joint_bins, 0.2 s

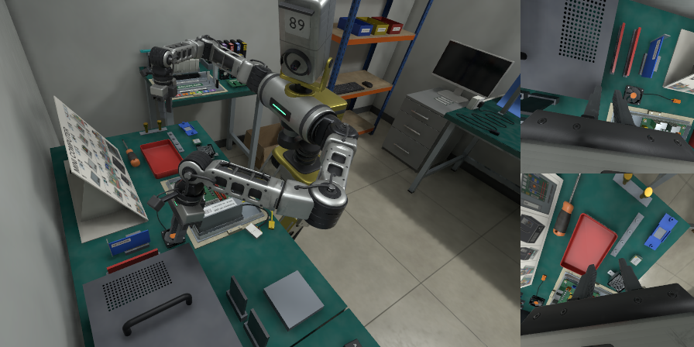R joints 108 72 -98 111 -81 96 84, 390 -334 183, 0 1 -100, -70 -71 -1, 41. L joints 93 42 -89 90 81 -83 48, 546 210 155, 27 0 -96, 0 -100 0, 21. Torso joints 370. Base. Camera 677 675 777, -47 -60 -64, -84 52 13

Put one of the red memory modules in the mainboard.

138 142 138 149 138 145 108 95 121 103 128 96 116 142 123 50 128 128 128 128
